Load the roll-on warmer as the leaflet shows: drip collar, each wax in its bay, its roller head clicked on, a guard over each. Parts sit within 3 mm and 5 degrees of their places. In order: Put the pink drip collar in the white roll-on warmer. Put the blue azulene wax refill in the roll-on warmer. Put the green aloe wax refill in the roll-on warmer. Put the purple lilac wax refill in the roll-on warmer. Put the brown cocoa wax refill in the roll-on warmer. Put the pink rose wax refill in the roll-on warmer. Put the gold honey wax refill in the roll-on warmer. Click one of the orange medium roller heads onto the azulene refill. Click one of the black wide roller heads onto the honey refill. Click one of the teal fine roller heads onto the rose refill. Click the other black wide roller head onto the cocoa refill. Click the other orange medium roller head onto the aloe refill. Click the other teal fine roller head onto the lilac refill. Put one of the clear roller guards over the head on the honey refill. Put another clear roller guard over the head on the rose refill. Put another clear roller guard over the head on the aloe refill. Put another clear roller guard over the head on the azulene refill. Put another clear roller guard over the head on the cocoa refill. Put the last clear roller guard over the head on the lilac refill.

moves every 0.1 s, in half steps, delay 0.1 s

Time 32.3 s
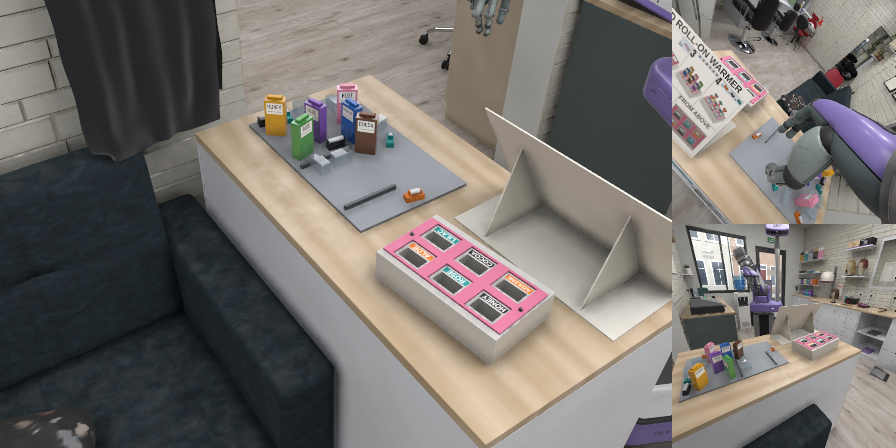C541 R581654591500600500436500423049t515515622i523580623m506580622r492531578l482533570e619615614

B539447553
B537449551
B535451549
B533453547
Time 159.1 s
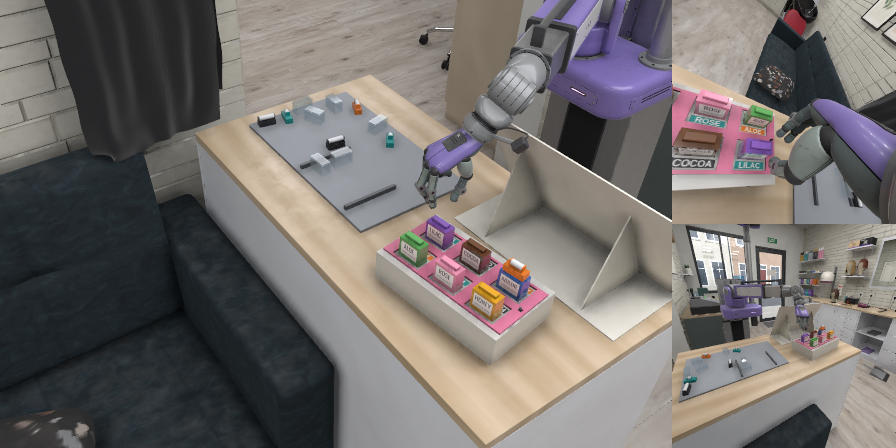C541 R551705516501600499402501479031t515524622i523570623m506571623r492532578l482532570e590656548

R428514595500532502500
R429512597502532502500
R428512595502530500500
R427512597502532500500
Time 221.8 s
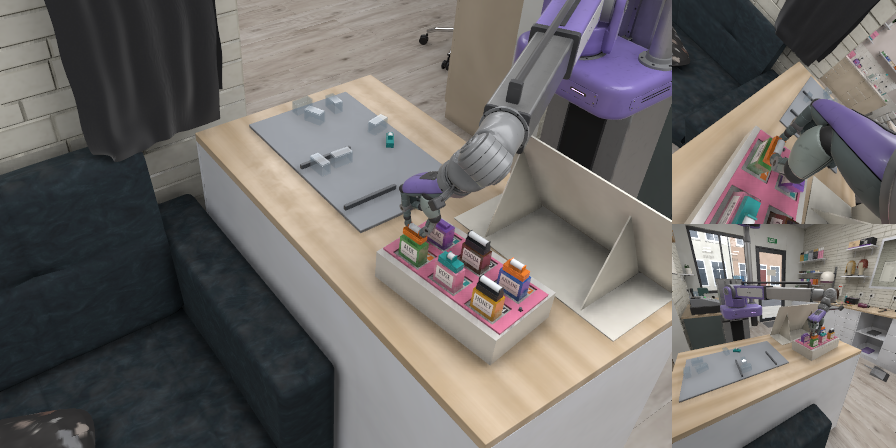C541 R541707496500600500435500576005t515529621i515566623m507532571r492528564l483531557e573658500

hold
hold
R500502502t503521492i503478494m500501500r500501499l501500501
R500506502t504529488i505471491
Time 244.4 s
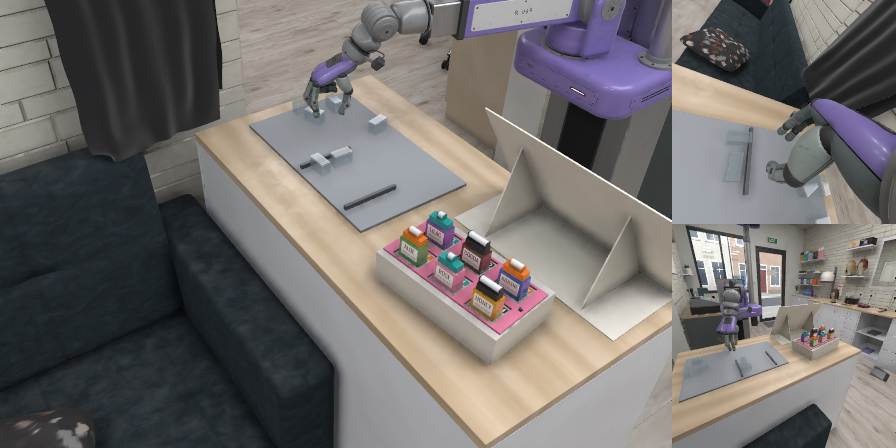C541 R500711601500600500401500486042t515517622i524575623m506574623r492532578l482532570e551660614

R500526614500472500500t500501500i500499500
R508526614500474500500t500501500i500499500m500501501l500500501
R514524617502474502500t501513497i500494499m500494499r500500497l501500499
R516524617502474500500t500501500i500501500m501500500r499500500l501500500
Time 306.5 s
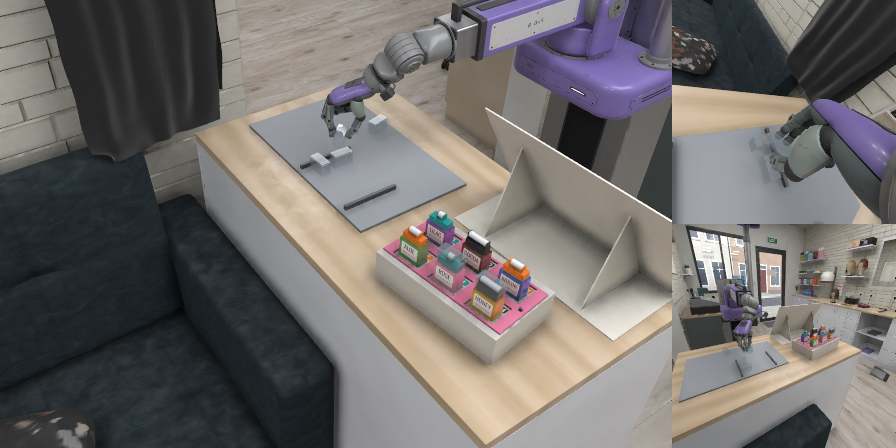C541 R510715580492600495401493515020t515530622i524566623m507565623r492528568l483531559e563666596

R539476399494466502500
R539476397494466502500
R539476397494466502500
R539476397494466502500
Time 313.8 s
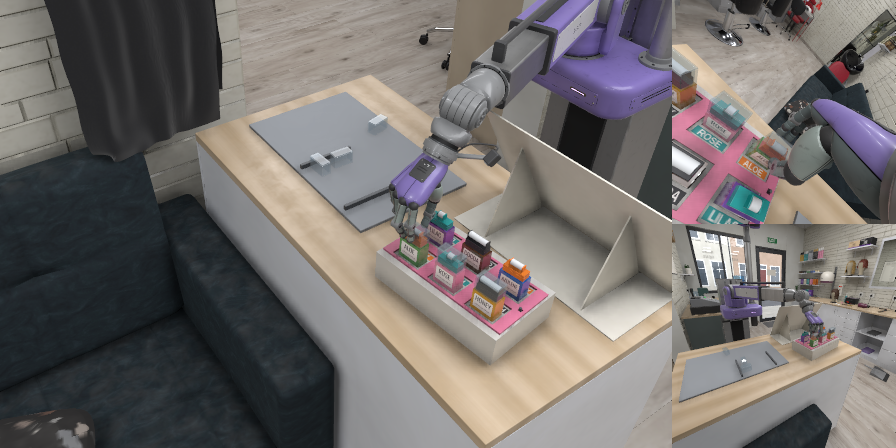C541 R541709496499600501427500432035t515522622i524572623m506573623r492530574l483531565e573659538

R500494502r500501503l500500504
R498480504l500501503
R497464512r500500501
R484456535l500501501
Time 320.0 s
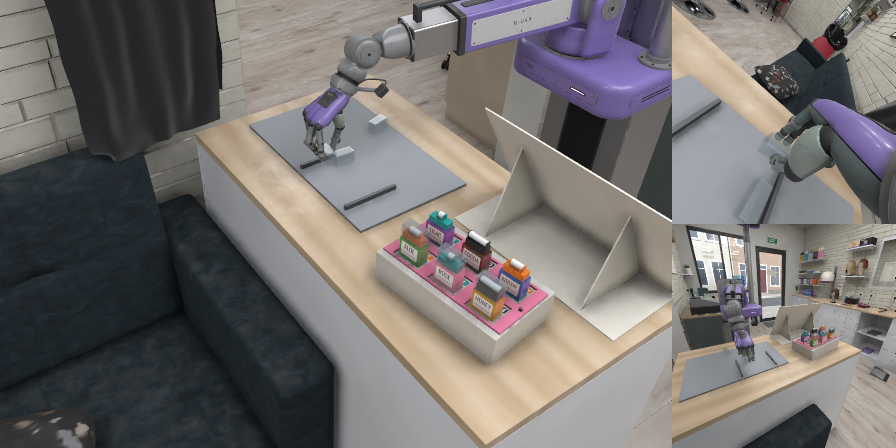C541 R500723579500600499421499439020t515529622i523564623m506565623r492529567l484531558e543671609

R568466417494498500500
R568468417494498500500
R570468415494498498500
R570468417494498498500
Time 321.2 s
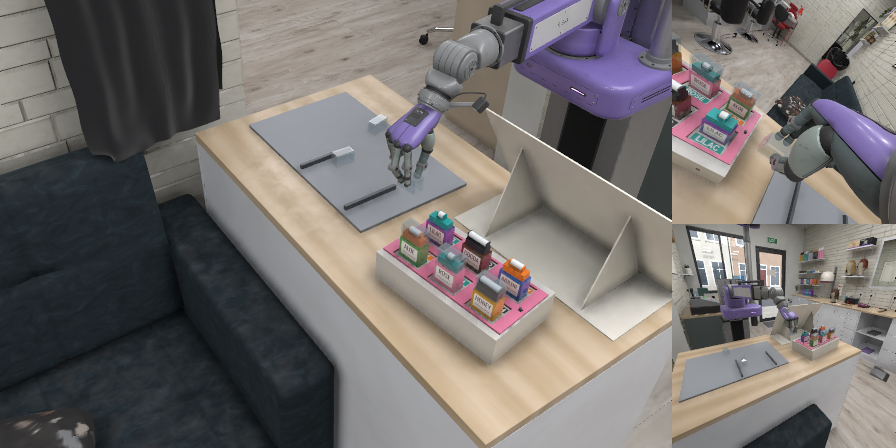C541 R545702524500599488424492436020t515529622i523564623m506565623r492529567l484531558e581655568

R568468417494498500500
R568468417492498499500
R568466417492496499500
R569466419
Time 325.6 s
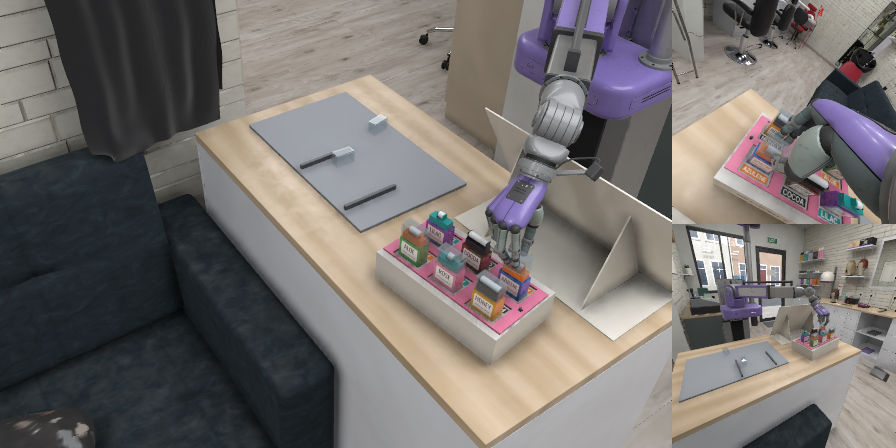C541 R583705474510599489426500432020t515529622i524564623m506565623r492529566l483531558e604657525

R502502500502500502500
R502504500506500506500
R502504500511500509500
R502504500513500513500
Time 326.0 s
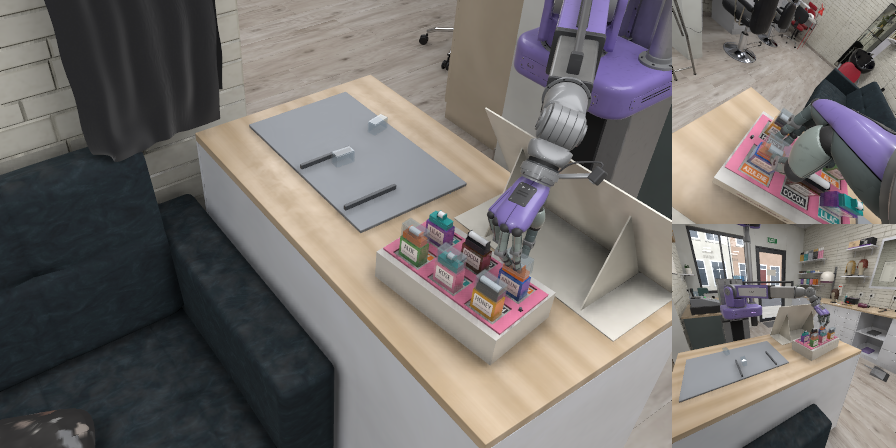C541 R583707474506600493426500432020t515529622i524564623m506565623r492529566l483531558e606658523

R504504500515500515500
R504506500
R500506502504500504500
hold
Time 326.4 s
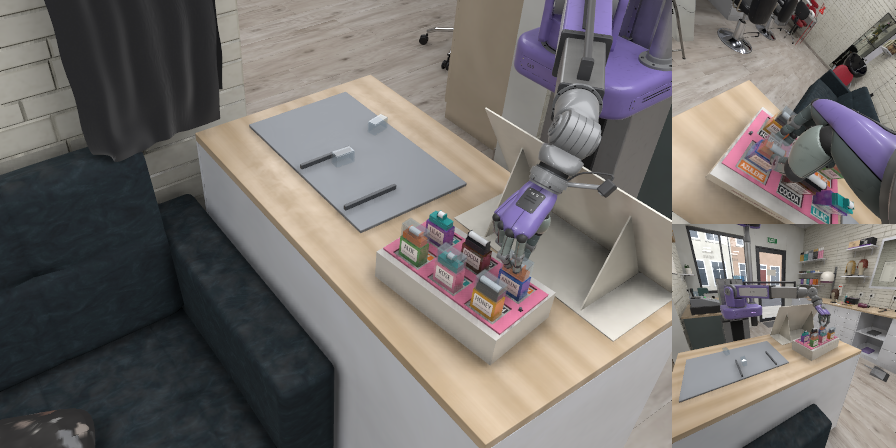C541 R583708474500600500426500433020t515529622i524564623m506565623r492529566l483531558e609659519

hold
hold
R500500502500502500500
R500502502500506500500t501506498i500497499m500497499
Rt500502500i500499500m500499500r500500499
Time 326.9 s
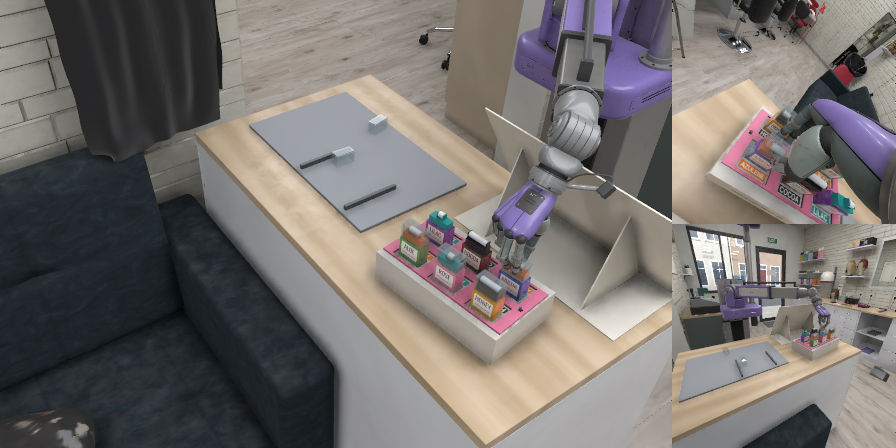C541 R583709474499600501426500433020t515529622i524564623m506565623r492529566l483531558e609659519

Rt500499500i500501500m500501500r500499500l501500500
Rr499500500l499500500
Rt500499500i500501500m500501500r500500499l499500500
Ri500502500m500501500l500500501
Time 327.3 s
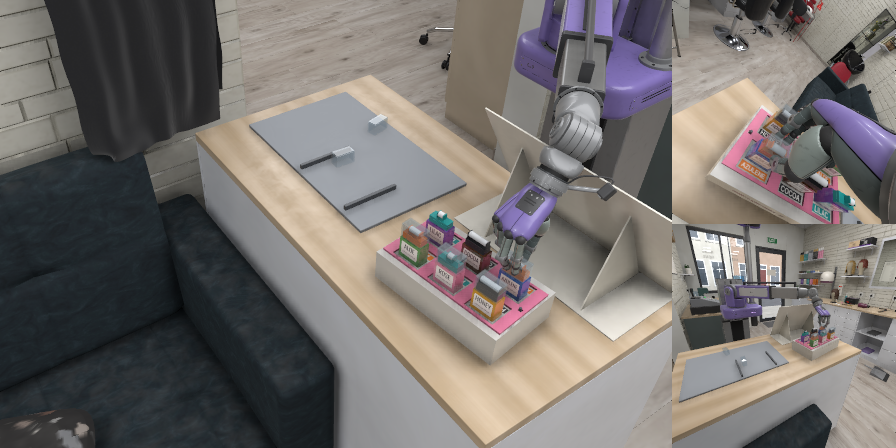C541 R583709474499600501424500434023t514527622i524565623m506566623r492529567l482531558e609659519

Rt500497500i500503500m500503500l501500500
Rt500496500i500505500m500505500r500500503l501500502
Rr500500505l500501505
Rt501499500r499499506l500501506
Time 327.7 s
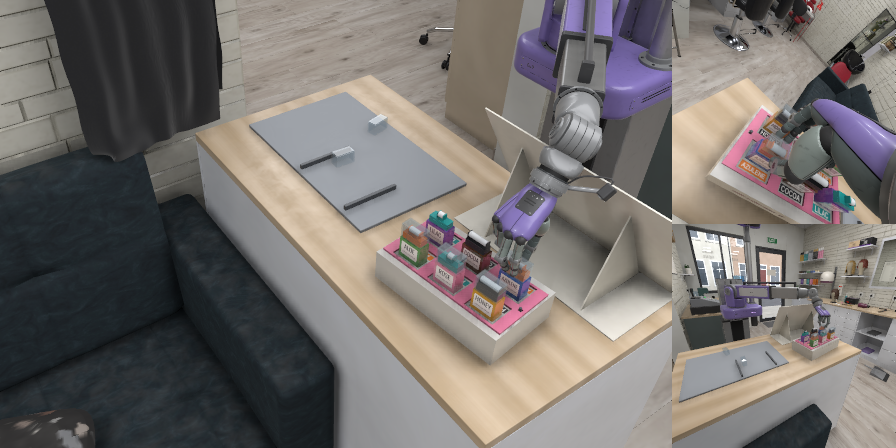C541 R583709474499600501424500434030t514524623i524569623m506570623r492529568l483531559e609659519

Rr499500505
Ri500501500l500500506
R500494502r500501503l500500505
R500480504l500500504
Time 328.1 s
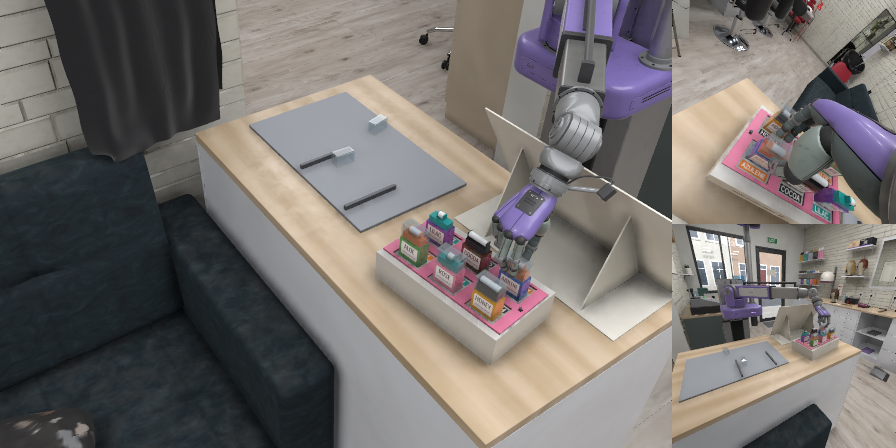C541 R583709474499600501424500434032t515524622i524571623m506571623r491529575l482531566e609659519

R497462510500504500500t500499500i500501500m500501500r500501502l500501502
R484446527500512500500t500498500i500502500m500502500r500501501l500501502
R469440548498520500500r500501501l500501502
R455462573498528500500
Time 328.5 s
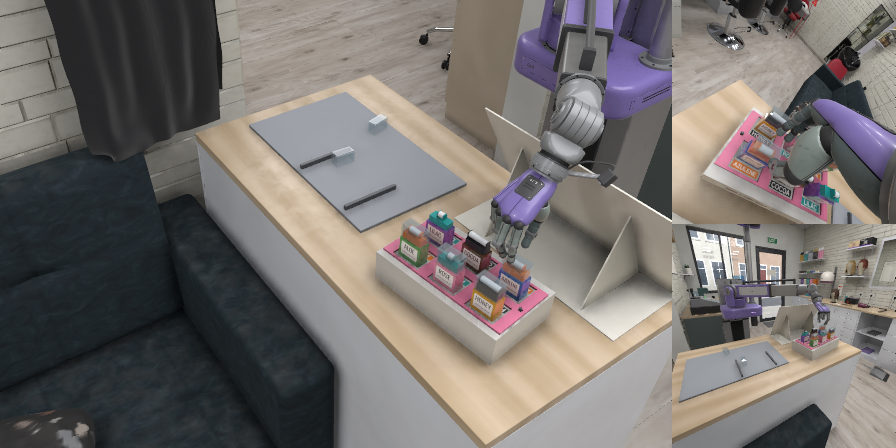C541 R580699478500600500420500440035t515522622i524573623m507573623r492531578l482532569e608651522

R446490588500534500500
R442510594502538500500
R440516594502540502500
R440518594500540502500
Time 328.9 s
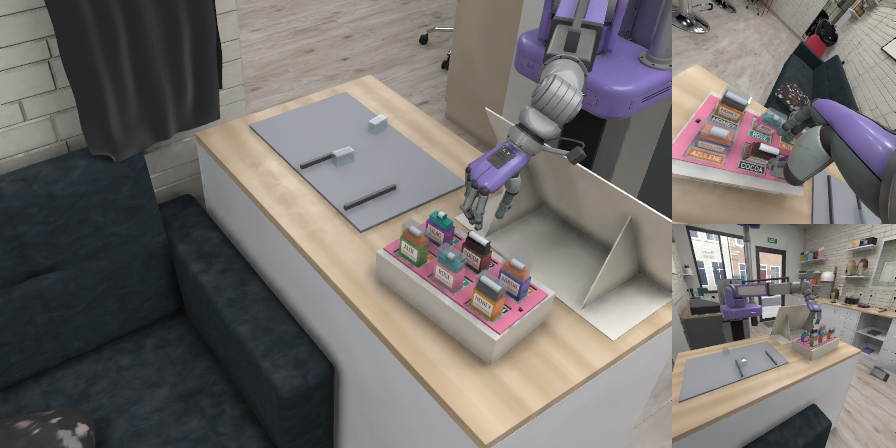C541 R570699494500600500409500459036t515522622i524573623m507573623r492531578l482532570e604651531

R440518594500540500500
R440516594500538500500
R440516594502538500500
R441518596502540500500
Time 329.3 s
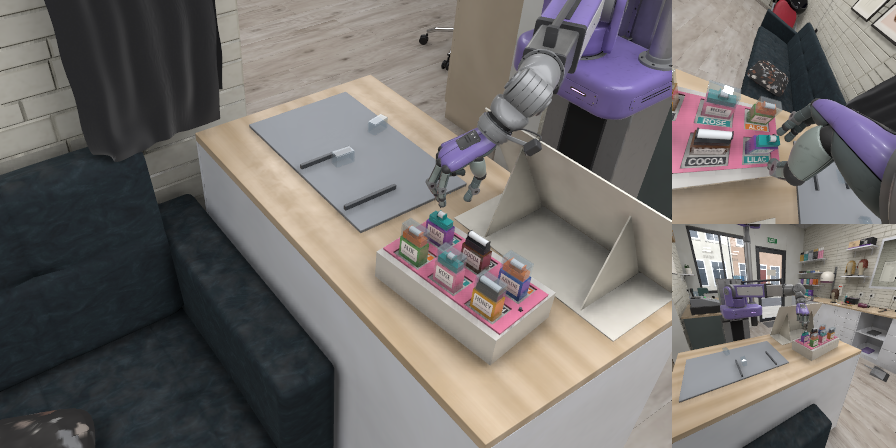C541 R558703513500600500401500486036t515522622i524573623m507573623r492531578l482532570e597654542

R440518594502540500500
R440518594502540502500
R440518594500538502500
R440518594500538500500
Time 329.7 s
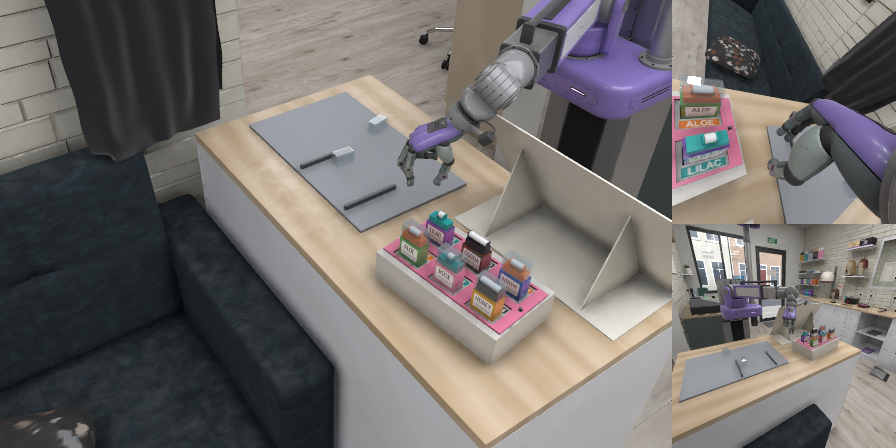C541 R545707534500600500401500517036t515522622i524573623m507573623r492531578l482532570e586658555

R441518596500540500500
R442518594502540500500
R440518594502540500500
R440518594502538500500
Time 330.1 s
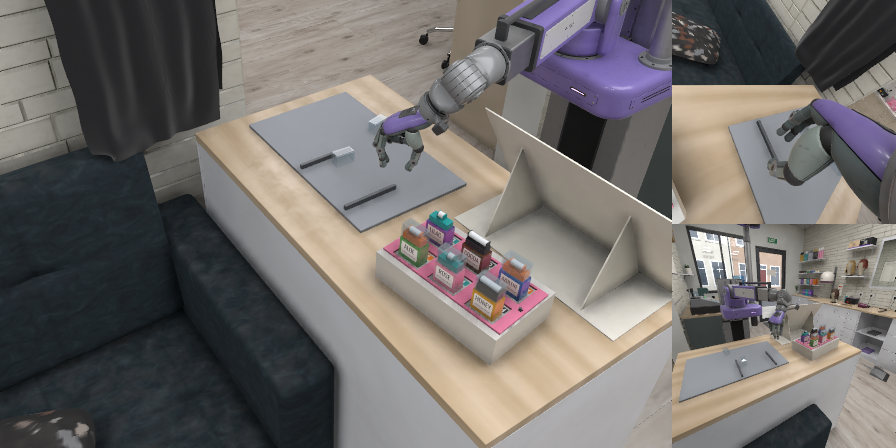C541 R533711553501600500410501543036t515522622i524573623m507573623r492531578l482532570e575661564

R440516594502538502500
R441516596502540502500
R440518594500540500500
R440518594500538500500
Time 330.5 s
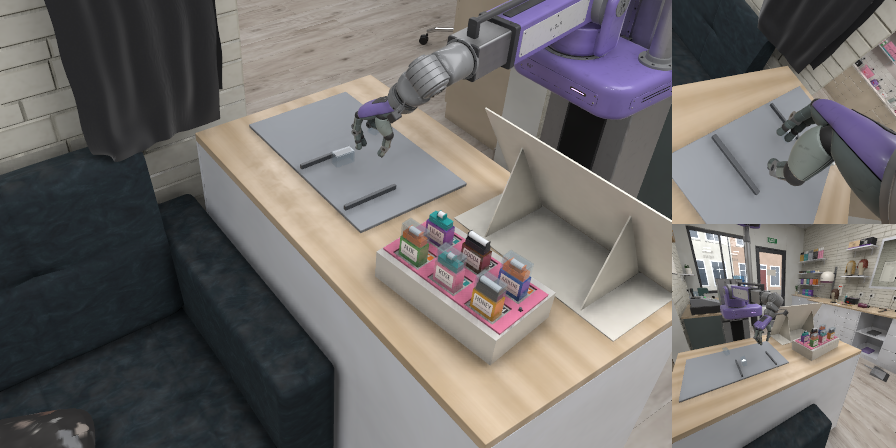C541 R522714570500600500423500564036t515522622i524573623m507573623r492531578l482532570e566663571

R442518592500538500500
R448526584502536502500
R453536573502530502500
R471542548502520500500
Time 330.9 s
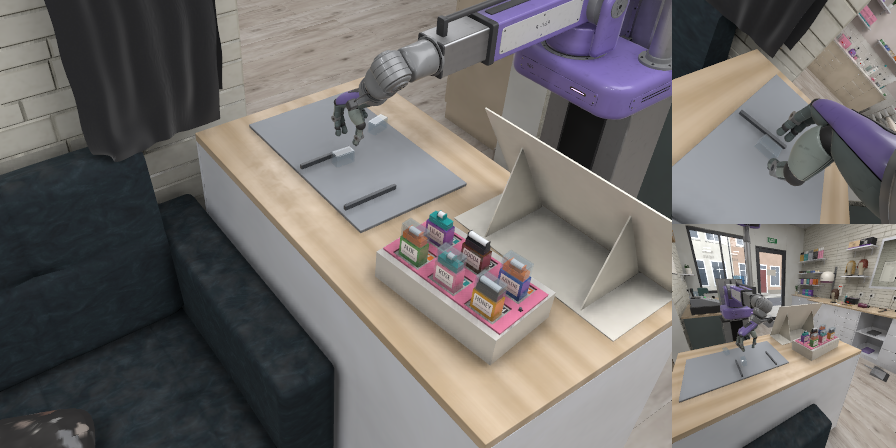C541 R510719588500600499442500581036t515522622i524573623m507573623r492531578l482532570e552667581

R488536523
R498522506
R500508502
hold
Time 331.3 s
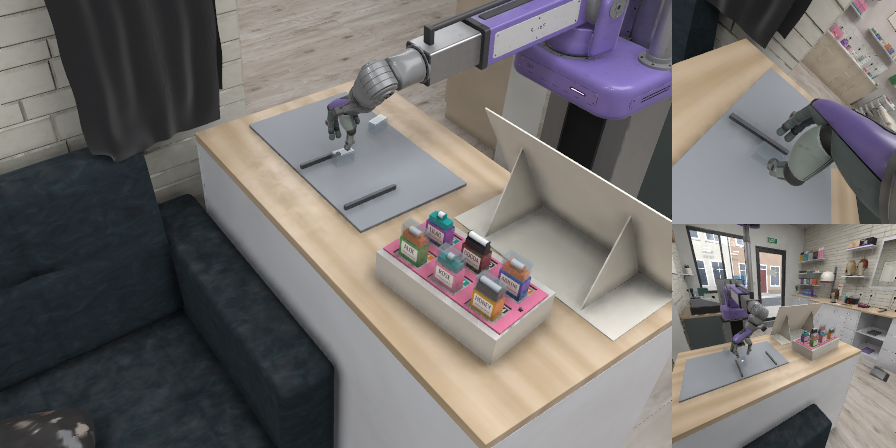C541 R508726592500600500447500585036t515522622i524573623m507573623r492531578l482532570e546674584

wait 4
R502498500
hold
hold
hold
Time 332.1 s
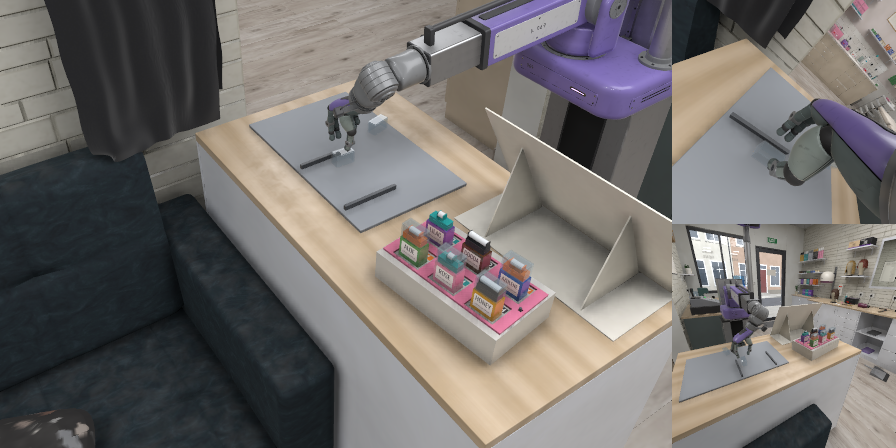C541 R508726592500600500447500585036t515522622i524573623m507573623r492531578l482532570e547674584

R504516506498502502500
R507534508498504502500
R506544506
R502540504
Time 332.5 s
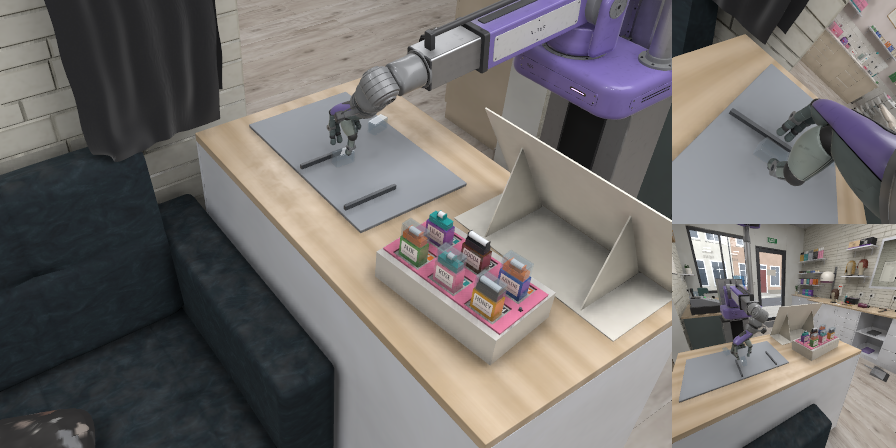C541 R509731593499600499448500586036t515522622i524573623m507573623r492531578l482532570e547676585

R502526502
hold
hold
Rt500504500i500499500m500498500
Rt500507500i500495500m500494500
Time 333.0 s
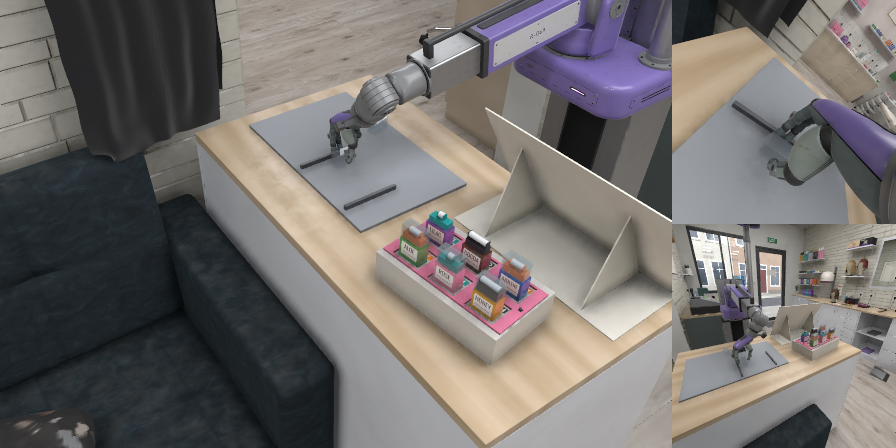C541 R509735593499600499448500586036t515522622i524573623m507573623r492531578l482532570e547681585

hold
Rt500506500i500495500m500494500
Rt500505500i500495500m500494500
Rt500505500i500495500m500494500
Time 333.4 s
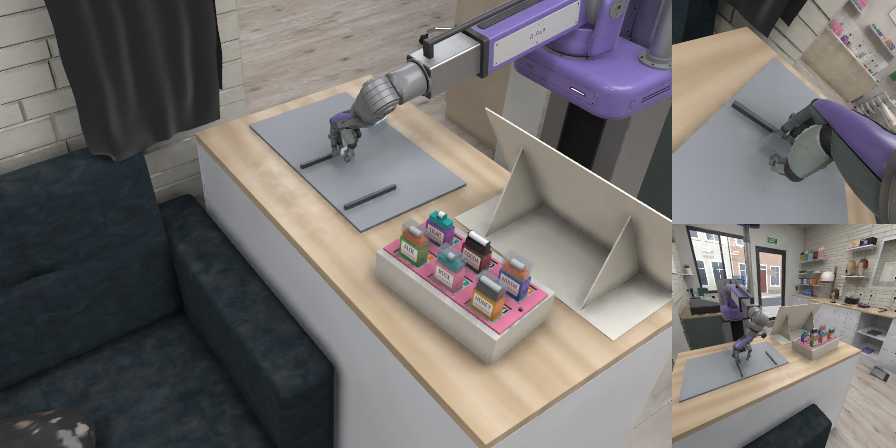C541 R509735593499600499448500586023t515529623i524568623m507566623r492531578l482532570e547681585

Rt500500499m500500499
Rt500507497i499498499m500497498r500500499
Rt501511496i499497499m499495498r500499496l501499497
Ri499498499l502499496
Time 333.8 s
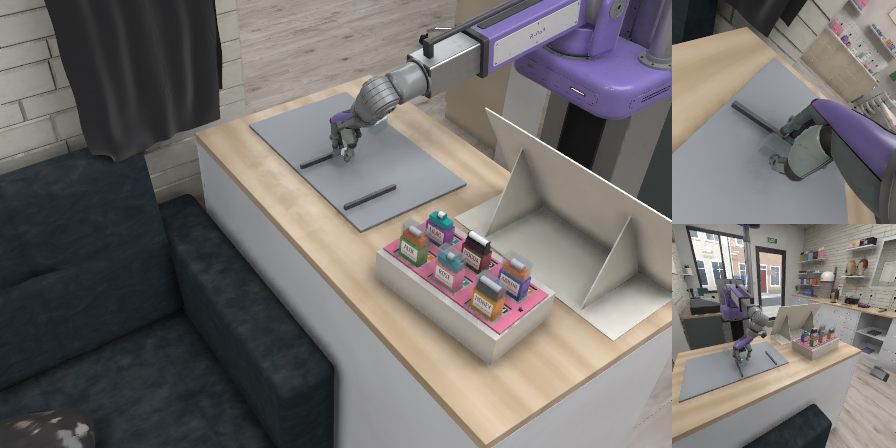C541 R509735593499600499448500586021t515529622i524565623m507565623r492531578l482532570e547681585

Ri499497499r500499496
Rt501508498i499496499r500499496l501499496
Rr500499496l501499496
Rr500499496
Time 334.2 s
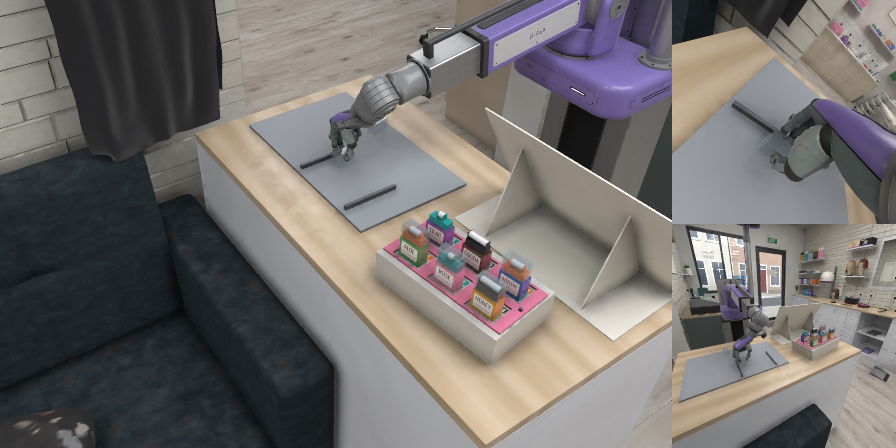C541 R509735593499600499448500586020t515530622i523566623m506565623r492530573l483530564e547681585

R500488500r500499496l501500497
R502470498500498500500r500499496
R509450487500492500500
R522434466500482500500t500508498r500500497l500501499
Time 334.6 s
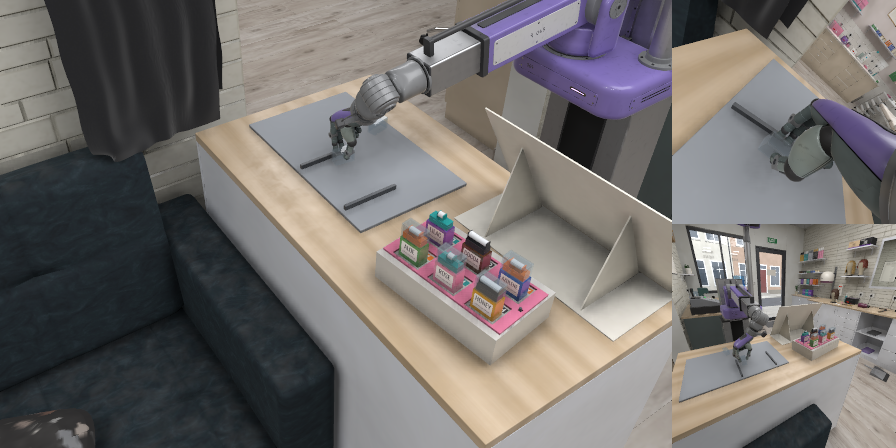C541 R509731592499600500448500585020t515530622i523566623m506565623r492528569l483530560e548677584

R534434447498472502500
R542450435498464502500
R545464427498460502500r500500498
R547472425498460502500
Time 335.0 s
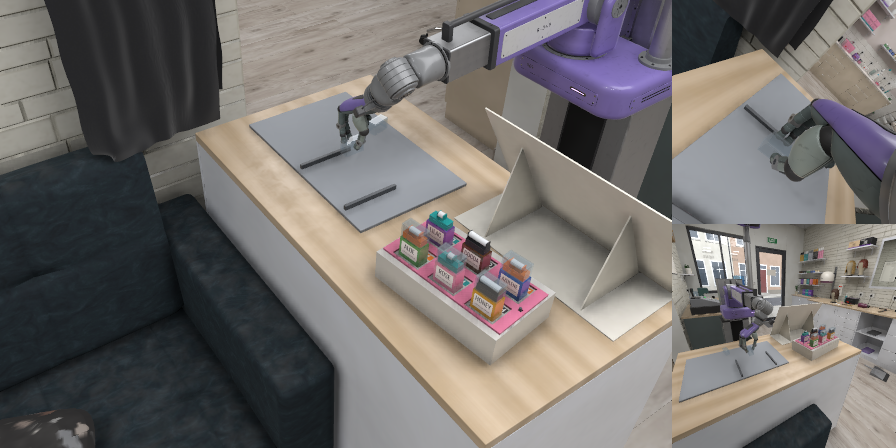C541 R516720581498600499431500572020t515530622i523566623m506565623r492529567l483531559e560668579

R547474425496460502500
R545474425496460502500
R545474425496460502500
R545474427496460500500
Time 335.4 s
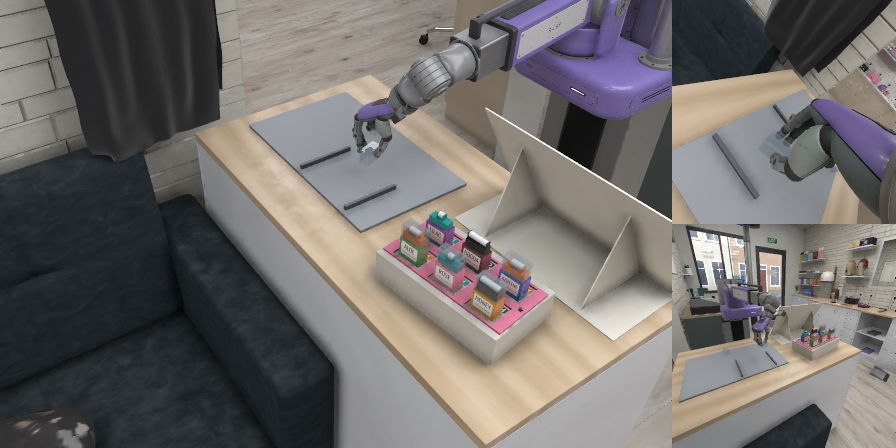C541 R524715567497600497415499553020t515530622i523566623m506565623r492529567l483531559e569665574

R545474427494460500500
R545474427494460500500
R545474425496460500500
R545474427496460500500
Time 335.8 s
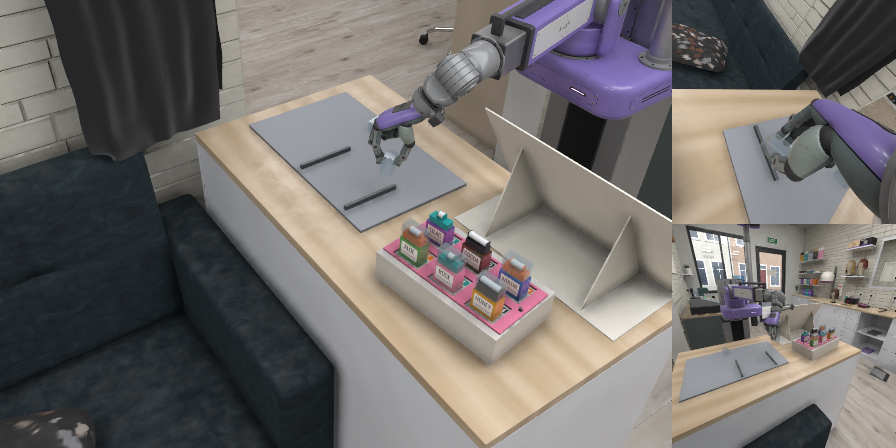C541 R535709549498600494403499524020t515530622i523566623m506565623r492529567l483531559e581660567

R543474427496460500500
R545474427494460500500
R543474427494460498500t499508498m500495498r500501498l501500500
R545472425496460498500
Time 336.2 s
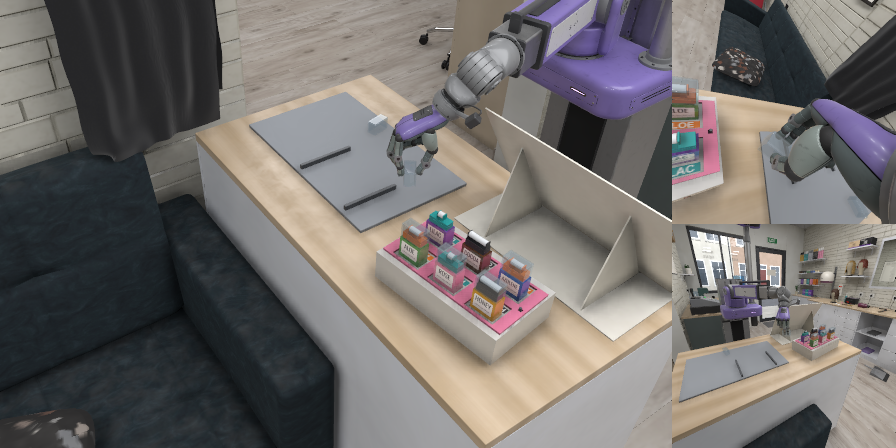C541 R543705535499600492400499499020t515530622i523566623m506565623r492529567l483531559e586657563

R543474427496460498500
R543474427496460498500
R543474427494460498500
R543472425496460498500
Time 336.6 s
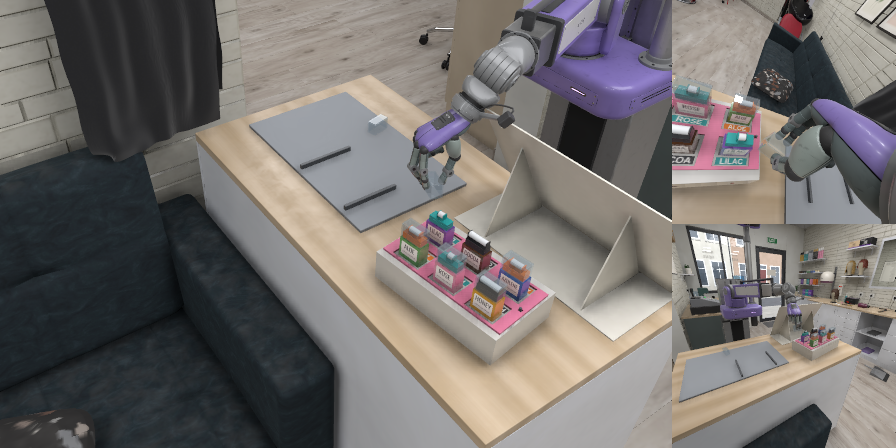C541 R553699517503599490405499468020t514530622i523566623m506565623r492529566l483531558e591652555

R543472425496460498500
R543472425496460496500
R543482427496460496500
R539500433496462496500
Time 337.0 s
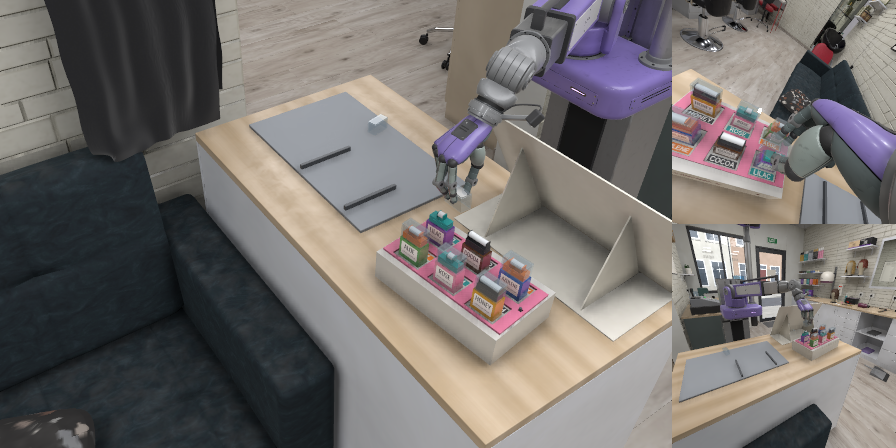C541 R562694501507599490418500443020t514530622i523566623m506565623r492529566l483531558e592648546

R530520448496470498500
R516534473498484498500
R505532492498494498500
R500516500
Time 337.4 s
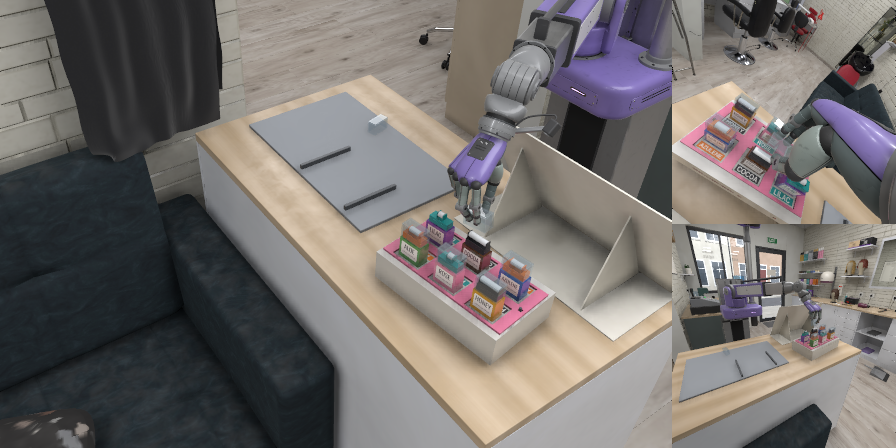C541 R568699492510599490429500429020t514530622i523566623m506565623r492529566l483531558e592652542

hold
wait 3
R500498504
R498498504
hold
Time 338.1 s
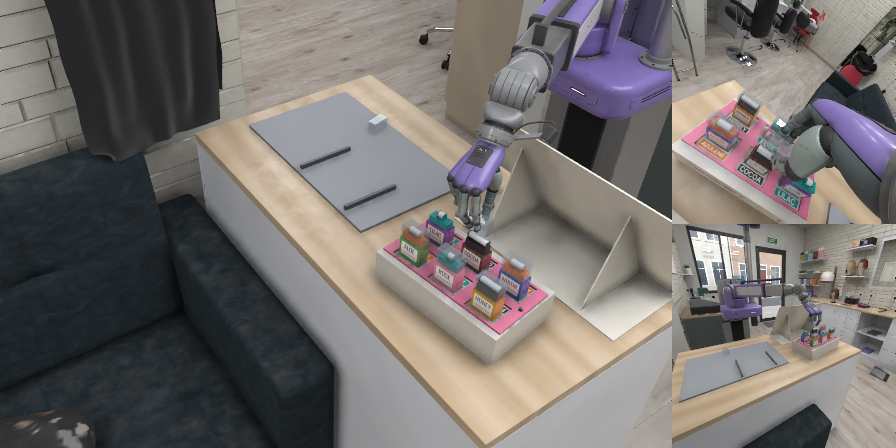C541 R568700492510599489430499429020t514530622i523566623m506565623r492529566l483531558e592653542

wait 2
R502500504
R502502504
R500506504
R500510502t501509498i500497500r499500498
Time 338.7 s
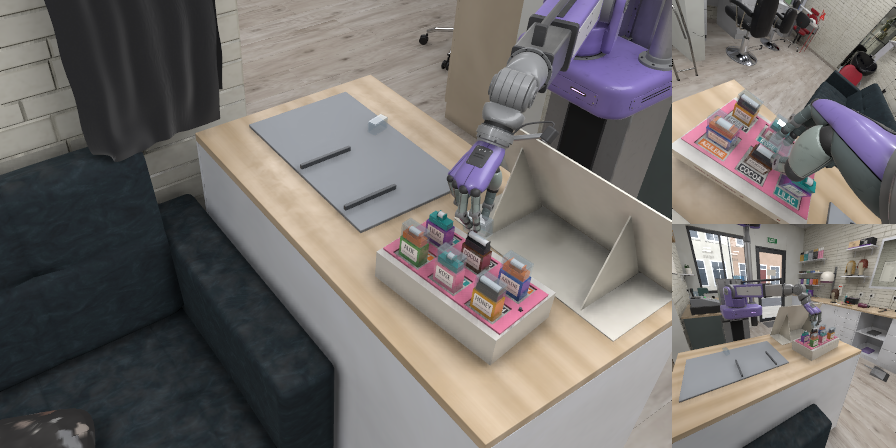C541 R568701492510599489430499429020t514530622i523566623m506565623r492529566l483531558e592654542

hold
R502502502498500500500
R506500500496500502500
R510500499494500506500
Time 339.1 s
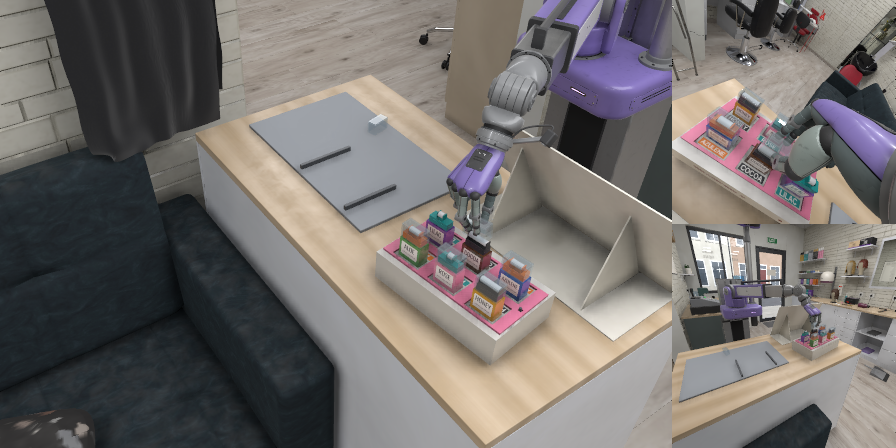C541 R568702492510599489430499429020t514530622i524566623m506565623r492529566l483531558e592655542

R510500501493500509500
R508504505491502513500
R507506508491502517500
R509508509493502517500
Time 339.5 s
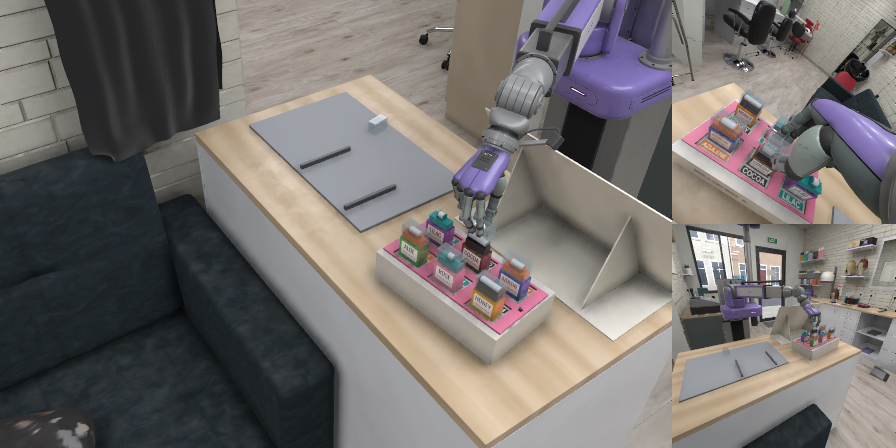C541 R570703492504599484430492429020t514530622i524566623m506565623r492529566l483531558e596657544

R507508508497500512500
R502506506
R498502504
R496500502
